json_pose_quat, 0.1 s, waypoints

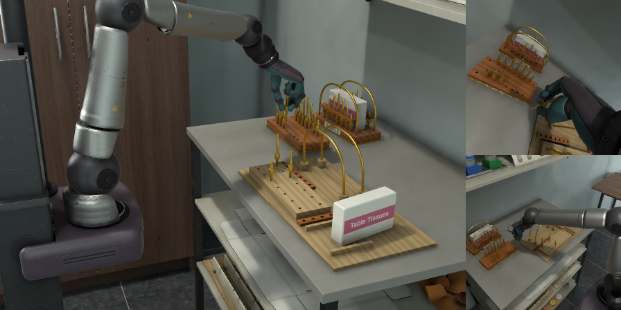R 581 154 139, -1 0 -100, 100 -8 -1, 4, tips 15 39 124, 24 57 125, 6 58 125, -10 42 56, -22 42 51. Base. Camera -50 -1225 668, 30 86 -41, 94 -33 0
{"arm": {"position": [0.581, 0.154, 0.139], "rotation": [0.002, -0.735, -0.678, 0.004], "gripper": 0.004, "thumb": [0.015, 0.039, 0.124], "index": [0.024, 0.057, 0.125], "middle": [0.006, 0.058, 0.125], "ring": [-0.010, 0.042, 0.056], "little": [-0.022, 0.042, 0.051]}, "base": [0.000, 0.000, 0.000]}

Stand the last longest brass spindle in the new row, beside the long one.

{"arm": {"position": [0.621, 0.233, 0.112], "rotation": [0.001, -0.737, -0.675, 0.001], "gripper": 0.000, "thumb": [0.016, 0.048, 0.121], "index": [0.023, 0.053, 0.124], "middle": [0.006, 0.054, 0.123], "little": [-0.021, 0.042, 0.051]}}
